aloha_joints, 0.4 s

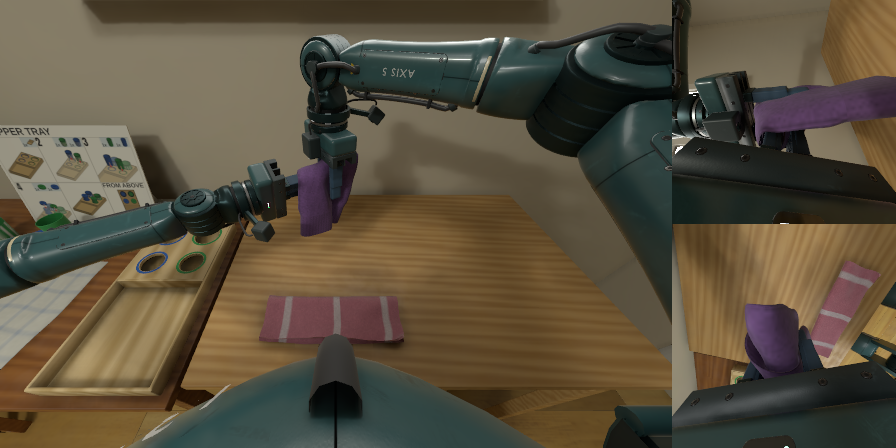R joints 110 7 -100 70 -69 90 -57, 500 12 336, 0 0 -100, -87 -48 0, 34. L joints 68 55 -79 118 156 1 171, 490 35 361, 48 -87 0, 28 16 -95, 8. Torso joints 343. Base. Head 0 43. Camera 112 0 595, 73 0 -68, 0 -100 0
[1.187, 0.962, -1.375, 2.062, 2.730, 0.014, 2.982, 0.07, 1.915, 0.114, -1.743, 1.228, -1.206, 1.566, -0.993, 0.31, 0.343, 0.000, 0.000, 0.000, -0.001, 0.751]

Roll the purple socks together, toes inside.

[1.185, 0.963, -1.372, 2.061, 2.728, 0.010, 2.980, 0.11, 1.903, 0.192, -1.751, 1.209, -1.227, 1.582, -1.087, 0.16, 0.343, 0.000, 0.000, 0.000, -0.001, 0.750]
